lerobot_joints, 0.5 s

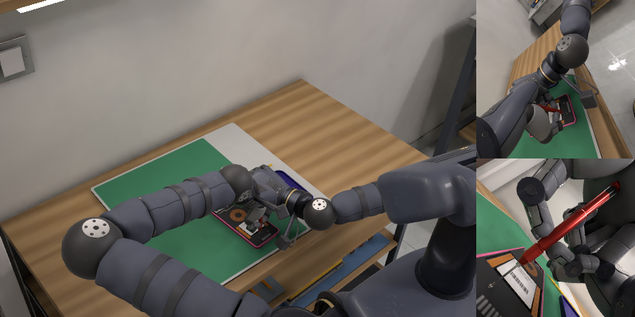R joints 69 24 -96 102 -25 -50 84, 608 68 836, 73 24 -64, 46 51 73, 0, tips 35 65 102, 20 42 63, 5 40 64, -10 38 59, -22 37 55. L joints 103 44 -108 118 81 -46 19, 474 77 851, 2 7 -100, -52 85 5, 0, tips 17 -34 106, 19 -54 108, 6 -45 63, -10 -43 56, -22 -42 51. Torso joints 563. Base. Camera -283 470 1796, 69 -31 -66, -39 -92 2
{"right_j1.pos": 68.9, "right_j2.pos": 24.2, "right_j3.pos": -96.2, "right_j4.pos": 101.9, "right_j5.pos": -25.1, "right_j6.pos": -50.5, "right_j7.pos": 84.3, "right_grip.pos": 0, "right_thumb_x.pos": 34.6, "right_thumb_y.pos": 65.0, "right_thumb_z.pos": 102.2, "right_index_x.pos": 20.1, "right_index_y.pos": 42.3, "right_index_z.pos": 63.3, "right_middle_x.pos": 5.4, "right_middle_y.pos": 40.3, "right_middle_z.pos": 64.3, "right_ring_x.pos": -9.7, "right_ring_y.pos": 38.0, "right_ring_z.pos": 58.8, "right_little_x.pos": -22.0, "right_little_y.pos": 37.3, "right_little_z.pos": 54.5, "left_j1.pos": 103.4, "left_j2.pos": 44.4, "left_j3.pos": -108.1, "left_j4.pos": 117.9, "left_j5.pos": 80.7, "left_j6.pos": -45.6, "left_j7.pos": 19.0, "left_grip.pos": 0, "left_thumb_x.pos": 17.0, "left_thumb_y.pos": -34.2, "left_thumb_z.pos": 106.3, "left_index_x.pos": 18.9, "left_index_y.pos": -53.6, "left_index_z.pos": 107.7, "left_middle_x.pos": 6.2, "left_middle_y.pos": -45.1, "left_middle_z.pos": 62.6, "left_ring_x.pos": -9.8, "left_ring_y.pos": -43.0, "left_ring_z.pos": 56.3, "left_little_x.pos": -21.6, "left_little_y.pos": -41.5, "left_little_z.pos": 50.7, "t1.pos": 562.6, "forward.pos": 0.0, "left.pos": 0.0, "turn_left.pos": 0.0}

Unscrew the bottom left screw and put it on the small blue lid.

{"right_j1.pos": 68.9, "right_j2.pos": 24.1, "right_j3.pos": -96.2, "right_j4.pos": 101.9, "right_j5.pos": -25.1, "right_j6.pos": -50.5, "right_j7.pos": 84.2, "right_grip.pos": 0, "right_thumb_x.pos": 34.5, "right_thumb_y.pos": 65.2, "right_thumb_z.pos": 102.2, "right_index_x.pos": 20.2, "right_index_y.pos": 41.8, "right_index_z.pos": 64.0, "right_middle_x.pos": 5.4, "right_middle_y.pos": 40.0, "right_middle_z.pos": 64.2, "right_ring_x.pos": -9.7, "right_ring_y.pos": 38.0, "right_ring_z.pos": 58.7, "right_little_x.pos": -21.7, "right_little_y.pos": 37.4, "right_little_z.pos": 54.7, "left_j1.pos": 102.8, "left_j2.pos": 44.7, "left_j3.pos": -106.9, "left_j4.pos": 115.9, "left_j5.pos": 88.3, "left_j6.pos": -45.3, "left_j7.pos": 6.2, "left_grip.pos": 0, "left_thumb_x.pos": 17.0, "left_thumb_y.pos": -37.7, "left_thumb_z.pos": 103.9, "left_index_x.pos": 19.9, "left_index_y.pos": -47.7, "left_index_z.pos": 104.6, "left_middle_x.pos": 6.6, "left_middle_y.pos": -45.0, "left_middle_z.pos": 62.8, "left_ring_x.pos": -9.9, "left_ring_y.pos": -43.0, "left_ring_z.pos": 56.6, "left_little_x.pos": -21.7, "left_little_y.pos": -41.6, "left_little_z.pos": 51.7, "t1.pos": 562.5, "forward.pos": 0.0, "left.pos": 0.0, "turn_left.pos": 0.0}
